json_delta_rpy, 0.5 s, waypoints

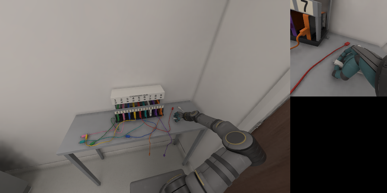R 516 -218 859, 14 46 -88, 96 -29 0, 8, tips 12 24 90, 15 52 92, 6 37 56. Base. Camera 25 140 1503, 79 -17 -59, -21 -98 0

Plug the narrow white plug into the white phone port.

{"arm": {"position": {"x": 0.0, "y": 0.0, "z": 4.0}, "rotation": {"roll": 0.2, "pitch": 0.1, "yaw": -0.2}, "grip": 0.15, "thumb": {"thumb_x": 1.7, "thumb_y": -2.5, "thumb_z": 0.0}, "index": {"index_x": -0.9, "index_y": 5.6, "index_z": -0.6}, "middle": {"middle_x": 0.0, "middle_y": -0.9, "middle_z": 6.0}}, "base": {"forward": 0.1, "left": -0.1, "turn_left": 0.0}}
